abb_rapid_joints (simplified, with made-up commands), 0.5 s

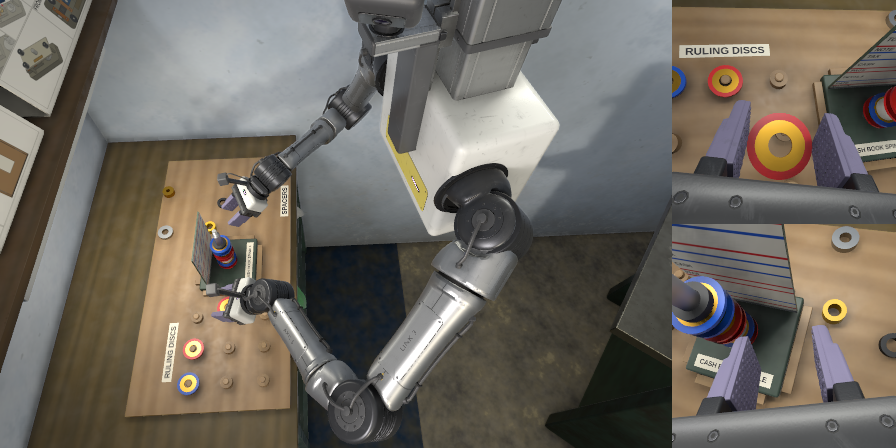R joints 0 30 -29 115 -1 -56 -145, 470 -206 998, 76 10 -64, 13 -99 0, 46. L joints 55 32 -93 102 7 -48 -109, 535 54 1017, 68 -36 -64, -47 -88 0, 53. Torso joints 562. Base. Camera 391 515 2068, -15 -49 -86, -95 30 -1
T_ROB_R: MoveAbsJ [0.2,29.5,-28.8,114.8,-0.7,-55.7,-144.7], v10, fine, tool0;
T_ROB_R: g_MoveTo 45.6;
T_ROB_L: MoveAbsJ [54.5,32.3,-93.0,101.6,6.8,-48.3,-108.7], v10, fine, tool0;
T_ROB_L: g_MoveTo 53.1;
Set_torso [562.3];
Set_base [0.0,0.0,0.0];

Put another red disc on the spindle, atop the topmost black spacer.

T_ROB_R: MoveAbsJ [8.9,36.1,-33.5,99.3,12.4,-40.2,-150.2], v200, fine, tool0;
T_ROB_L: MoveAbsJ [57.9,19.4,-91.1,101.6,11.6,-60.3,-110.5], v300, fine, tool0;
T_ROB_L: g_MoveTo 45.6;
